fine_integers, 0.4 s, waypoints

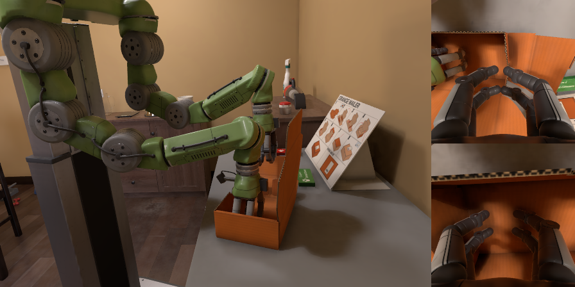R 506 -31 817, 0 0 -100, 9 100 0, 39, tips 18 -31 146, 18 25 145, -18 24 145, -18 -27 146. L 520 148 934, 8 -11 -99, 8 99 -11, 7, tips 19 7 143, 18 -16 147, -18 -11 140, -18 3 138. Base. Camera 685 -691 1255, -36 89 -29, 93 35 -7
50556,-3057,81660,1368,31346,-44,3936,1841,-3061,14593,1843,2475,14527,-1842,2360,14520,-1842,-2684,14566,51951,14813,93389,1230,30535,-1692,728,1893,726,14347,1842,-1602,14743,-1842,-1070,14000,-1842,315,13833,0,0,0

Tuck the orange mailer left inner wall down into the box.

50429,-3123,80442,1339,31414,3,4001,1843,-2826,14725,1842,2758,14703,-1842,2780,14690,-1842,-2751,14674,51636,15080,95635,1227,30610,-2662,1780,1894,1609,14687,1842,-1775,14642,-1842,-1739,14515,-1842,1553,14592,3,12,1
